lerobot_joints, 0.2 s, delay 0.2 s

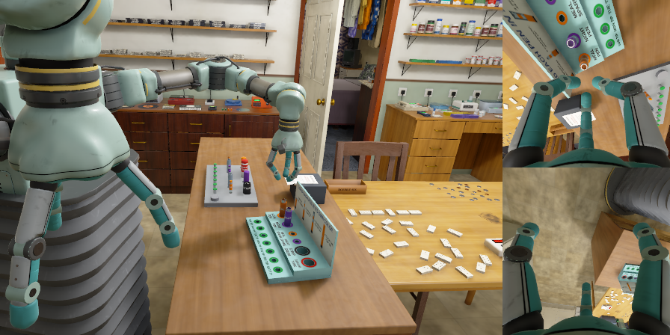R joints -18 125 32 113 -88 103 95, 379 -359 381, 0 0 -100, 0 100 0, 142, tips 0 -82 147, 71 41 147, -71 41 147. L joints 100 53 -108 86 -113 97 -154, 536 370 174, 0 0 -100, -92 -39 0, 21, tips 0 19 146, 16 -9 145, -16 -9 146. Torso joints 474. Base. Camera 579 -617 592, -14 92 -37, 98 17 4
{"right_j1.pos": -18.4, "right_j2.pos": 125.4, "right_j3.pos": 31.8, "right_j4.pos": 112.5, "right_j5.pos": -87.8, "right_j6.pos": 102.8, "right_j7.pos": 94.7, "right_grip.pos": 100, "right_thumb_x.pos": 0.0, "right_thumb_y.pos": -81.8, "right_thumb_z.pos": 146.7, "right_index_x.pos": 70.7, "right_index_y.pos": 40.8, "right_index_z.pos": 146.7, "right_middle_x.pos": -70.7, "right_middle_y.pos": 40.8, "right_middle_z.pos": 146.7, "left_j1.pos": 100.0, "left_j2.pos": 52.9, "left_j3.pos": -107.6, "left_j4.pos": 86.5, "left_j5.pos": -112.9, "left_j6.pos": 96.6, "left_j7.pos": -154.1, "left_grip.pos": 15, "left_thumb_x.pos": 0.0, "left_thumb_y.pos": 19.1, "left_thumb_z.pos": 145.9, "left_index_x.pos": 16.1, "left_index_y.pos": -9.3, "left_index_z.pos": 145.5, "left_middle_x.pos": -16.1, "left_middle_y.pos": -9.2, "left_middle_z.pos": 145.6, "t1.pos": 474.1, "forward.pos": 0.0, "left.pos": 0.0, "turn_left.pos": 0.0}

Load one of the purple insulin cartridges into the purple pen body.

{"right_j1.pos": -18.4, "right_j2.pos": 125.4, "right_j3.pos": 31.9, "right_j4.pos": 112.5, "right_j5.pos": -87.8, "right_j6.pos": 102.7, "right_j7.pos": 94.7, "right_grip.pos": 100, "right_thumb_x.pos": 0.0, "right_thumb_y.pos": -81.8, "right_thumb_z.pos": 146.7, "right_index_x.pos": 70.7, "right_index_y.pos": 40.8, "right_index_z.pos": 146.8, "right_middle_x.pos": -70.7, "right_middle_y.pos": 40.8, "right_middle_z.pos": 146.8, "left_j1.pos": 105.9, "left_j2.pos": 59.9, "left_j3.pos": -108.1, "left_j4.pos": 91.0, "left_j5.pos": -114.5, "left_j6.pos": 102.9, "left_j7.pos": -146.0, "left_grip.pos": 16, "left_thumb_x.pos": 0.0, "left_thumb_y.pos": 19.4, "left_thumb_z.pos": 146.9, "left_index_x.pos": 17.0, "left_index_y.pos": -9.7, "left_index_z.pos": 147.1, "left_middle_x.pos": -17.2, "left_middle_y.pos": -9.7, "left_middle_z.pos": 147.2, "t1.pos": 474.1, "forward.pos": 0.0, "left.pos": -0.1, "turn_left.pos": 0.0}
